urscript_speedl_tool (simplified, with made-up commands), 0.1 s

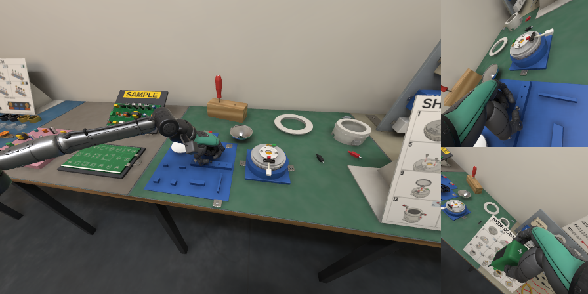R 522 3 115, -2 100 0, 0 0 100, 37, tips 15 18 124, 23 70 125, 6 70 126, -10 43 56, -22 42 51. L -52 398 382, 0 100 0, -83 0 -56, 7, tips 17 -31 106, 18 -63 107, 6 -43 75, -10 -40 66, -22 -39 60. Base. Head 11 27. Camera 1199, -3 66 75, 100 5 0

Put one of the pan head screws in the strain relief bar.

right: speedl(in_tool([0.000, 0.000, 0.000, 0.00, 0.00, 0.00]), a=5)
right: rq_move(195)
right: set_thumb([0.000, 0.000, 0.000])
right: set_index([0.000, 0.000, 0.000])
right: set_middle([0.000, 0.000, 0.000])
right: set_ring([0.000, 0.000, 0.000])
right: set_little([0.000, 0.000, 0.000])
left: speedl(in_tool([0.001, -0.002, 0.008, 0.04, 0.02, 0.00]), a=5)
left: rq_move(235)
left: set_thumb([0.000, 0.000, 0.000])
left: set_index([0.000, 0.000, 0.000])
left: set_middle([0.000, 0.000, 0.000])
left: set_ring([0.000, 0.000, 0.000])
left: set_little([0.000, 0.000, 0.000])
set_base([0.000, 0.000, 0.00])
set_head([0.00, 0.00])
